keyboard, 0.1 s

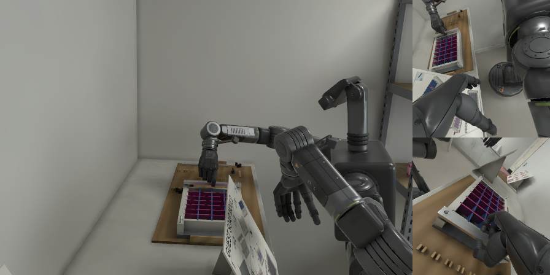R 43 598 1536, 0 100 -5, -2 -5 -100, 8, tips 19 30 107, 20 62 108, 7 45 63, -10 43 56, -22 42 51. L 269 459 979, 34 91 -25, 20 -33 -92, 96, tips 15 12 123, 21 -106 124, 4 -106 125, -13 -107 122, -28 -104 102. Base. Camera 659, 1 25 97, 100 -4 0

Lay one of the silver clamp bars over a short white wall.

R> f3 s1 x8
